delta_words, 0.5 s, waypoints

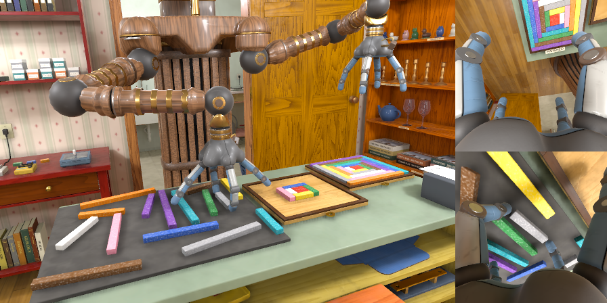R -29 390 882, 0 100 0, 37 0 -93, 113, tips 0 -66 179, 146 0 157, 0 66 179, -146 0 157. L 533 121 1233, 0 100 0, -59 0 -81, 195, tips 0 110 179, 110 0 179, 0 -110 179, -110 0 179. Camera 418, -1 27 96, 100 4 0

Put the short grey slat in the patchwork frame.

R left 1 down 1 tipaway 0 close 12t500506500i499500500m500495500r500500500 L left 1 tipaway 0
